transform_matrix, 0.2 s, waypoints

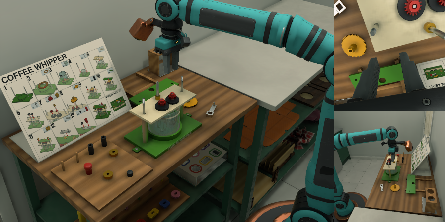R 580 262 219, 0 1 -100, -16 99 1, 31. Base. Camera -349 951 847, 66 -48 -58, -58 -81 0
matrix: -0.987 -0.164 -0.005 0.580 -0.164 0.986 0.007 0.262 0.003 0.007 -1.000 0.219; gripper: 0.031
base: 0.000 0.000 0.000

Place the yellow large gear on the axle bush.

matrix: -0.990 -0.144 0.003 0.600 -0.144 0.990 0.000 0.210 -0.003 0.000 -1.000 0.173
